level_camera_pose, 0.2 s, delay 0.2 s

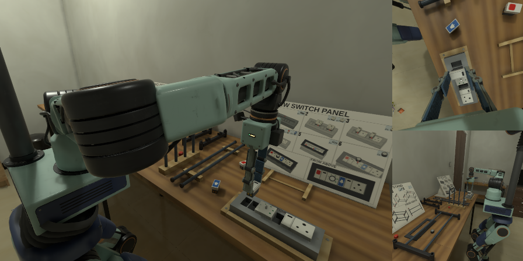R 163 324 447, -1 100 0, 68 1 74, 44. Base. Camera 445, 0 36 93, 100 -1 0
R541581362499600500568501574044 B500500500

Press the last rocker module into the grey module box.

R542588360499600500566501575033
